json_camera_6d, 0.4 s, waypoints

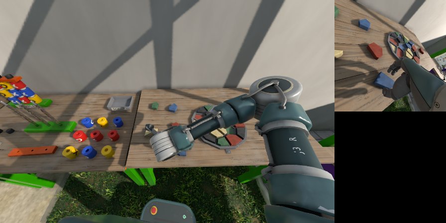R 55 173 534, 0 67 74, 71 -52 47, 48, tips 15 15 124, 24 78 126, 6 78 125, -10 40 66, -21 39 59. Base. Camera 552, 0 -67 -74
{"arm": {"position": [0.055, 0.173, 0.534], "rotation": [-0.699, -0.527, 0.483, 0.715, -0.518, 0.469], "gripper": 0.048, "thumb": [0.015, 0.015, 0.124], "index": [0.024, 0.078, 0.126], "middle": [0.006, 0.078, 0.125], "ring": [-0.010, 0.040, 0.066], "little": [-0.021, 0.039, 0.059]}, "base": [0.000, 0.000, 0.000]}

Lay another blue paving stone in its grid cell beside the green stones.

{"arm": {"position": [0.055, 0.182, 0.545], "rotation": [-0.702, -0.525, 0.481, 0.712, -0.520, 0.472], "gripper": 0.029, "thumb": [0.016, 0.030, 0.122], "index": [0.023, 0.069, 0.125], "middle": [0.006, 0.071, 0.124], "ring": [-0.010, 0.040, 0.064], "little": [-0.021, 0.039, 0.057]}, "base": [0.000, 0.000, 0.000]}
